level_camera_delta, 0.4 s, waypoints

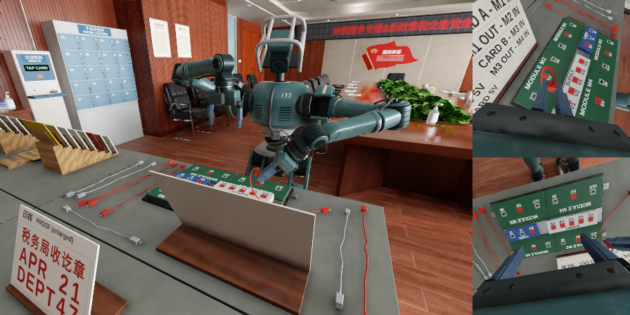R -45 208 842, 0 100 0, 89 0 -45, 110. L 80 343 653, -69 71 15, 22 1 98, 15. Base. Camera 512, 0 38 92, 100 1 0

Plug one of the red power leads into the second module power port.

R500500500 L433554500500500500485 B500500500
